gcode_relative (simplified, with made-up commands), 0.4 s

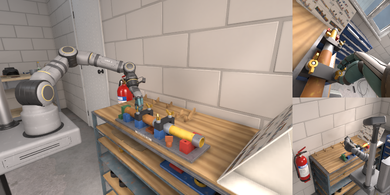R 458 -158 134, 0 -1 -100, -39 -92 1, 20, tips 2 23 104, 17 54 105, 5 57 106. Base. Camera -6 -749 411, 63 72 -28, 75 -66 -4

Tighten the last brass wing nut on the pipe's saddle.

G91 G1 X0.4 Y0.0 Z0.2 A0.0 B0.0 C0.0 S23.7
M100 (thumb) 0.2 -5.1 -0.3
M100 (index) 0.0 4.6 0.0
M100 (middle) 0.4 3.1 0.0
